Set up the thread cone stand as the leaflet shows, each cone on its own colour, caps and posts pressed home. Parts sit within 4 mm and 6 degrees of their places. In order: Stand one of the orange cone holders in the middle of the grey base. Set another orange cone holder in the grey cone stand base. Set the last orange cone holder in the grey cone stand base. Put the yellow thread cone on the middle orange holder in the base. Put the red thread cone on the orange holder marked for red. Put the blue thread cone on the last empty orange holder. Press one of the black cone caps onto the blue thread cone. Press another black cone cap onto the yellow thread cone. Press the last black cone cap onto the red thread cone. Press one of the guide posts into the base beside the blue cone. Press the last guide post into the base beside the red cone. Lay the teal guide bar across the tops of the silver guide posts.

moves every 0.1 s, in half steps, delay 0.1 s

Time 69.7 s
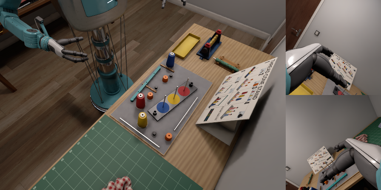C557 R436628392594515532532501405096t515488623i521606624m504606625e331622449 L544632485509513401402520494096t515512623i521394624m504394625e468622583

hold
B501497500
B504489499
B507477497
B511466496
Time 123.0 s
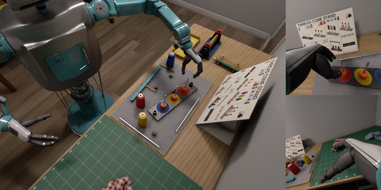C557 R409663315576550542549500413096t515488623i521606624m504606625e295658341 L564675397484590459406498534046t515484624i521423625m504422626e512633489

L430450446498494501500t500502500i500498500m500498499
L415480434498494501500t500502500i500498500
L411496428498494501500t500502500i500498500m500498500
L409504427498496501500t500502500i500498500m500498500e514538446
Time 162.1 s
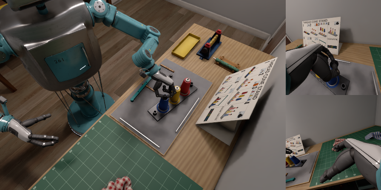C557 R409663315576550542549500413096t515488623i521606624m504606625e295658341 L528675359503585447400500494004t518467606i519440608m506455563e512658451

L505508512t501488494i503515492m500500499
Lt500492496i502511495
Li502510495
hold
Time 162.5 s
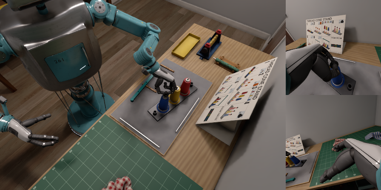C557 R409663315576550542549500413096t515488623i521606624m504606625e295658341 L530677363505585447400500492004t518467607i518441609m506455562e512658456

L500504500
L498514499501498502500
L498520499
L500522500
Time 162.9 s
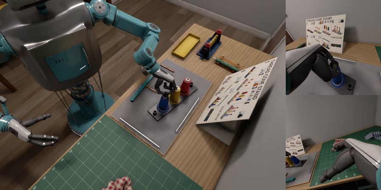C557 R409663315575550542549500413096t515488623i521606624m504606625e295658341 L530679363504585448400499491004t518467607i518441609m506455562e512659456

L500516500
Lt500491495i502511493m500500501
Lt501489494i503513492
Lt501487493i503515491
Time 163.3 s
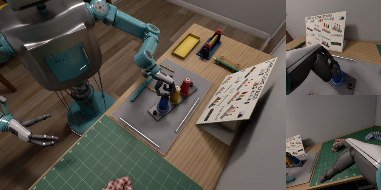C557 R410663315575550542549500413096t515488623i521606624m504606625e295658341 L530681363504585448400499491004t518467607i518441609m506455562e511660456

Lt501485492i503516490
L500500500t502483491i502518488
L500510500t502482490i503519487
L498520499
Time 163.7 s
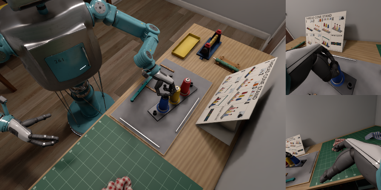C557 R410663315575550542549500413096t515488623i521606624m504606625e295658341 L530681363504585448400499491004t518467606i518441609m506455563e511660456

L498522499t501485492i504516490m500500499
L498524499
L498530499t501483491i504518489
L498534499t501482489i504519488
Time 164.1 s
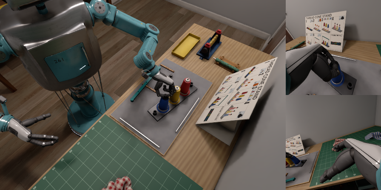C557 R409663315576550542549500413096t515488623i521606624m504606625e295658341 L530683363505585447400500491004t519467606i518440608m506455562e511661457

L498532499m500500501
L498530499
L498518499t500482490
L498506499
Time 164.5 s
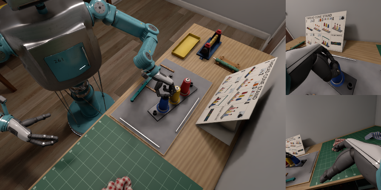C557 R409663315576550542549500413096t515488623i521606624m504606625e295658341 L530683363505584447400501491004t520467606i519440608m506455563e511661457

L499498498
L499492498
L498492499
L498492499
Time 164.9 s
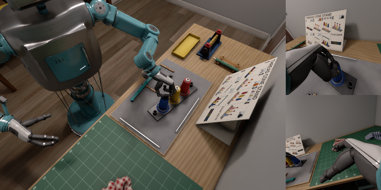C557 R410663315575550542549500413096t515488623i521606624m504606625e295658341 L530683363504586448400499491004t519467607i519441608m506455563e511661456

hold
hold
L498496499
L498500499t501486492i503515491
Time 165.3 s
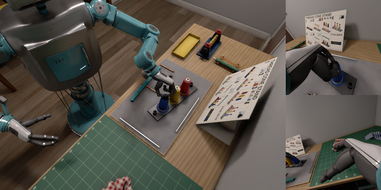C557 R410663315575550542549500413096t515488623i521606624m504606625e295658341 L530683363504586448400499491004t519467607i519441609m506455563e511661456

Lt500495498i501506498
Lt500501500i501500500
Lt500502500i500499500
Lt501502501i500498500
